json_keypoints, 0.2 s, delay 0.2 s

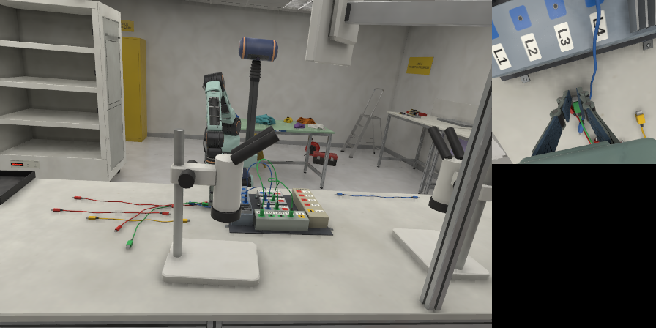R 562 -89 23, -1 0 -100, 100 -1 -1, 16. Base. Camera 1801 -111 606, -94 12 -31, 10 99 8
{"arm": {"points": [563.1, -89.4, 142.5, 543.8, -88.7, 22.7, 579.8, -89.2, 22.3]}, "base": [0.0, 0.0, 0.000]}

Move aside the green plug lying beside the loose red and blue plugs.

{"arm": {"points": [563.1, -89.6, 142.8, 551.7, -88.8, 22.9, 572.1, -89.1, 22.7]}, "base": [0.0, 0.1, 0.000]}
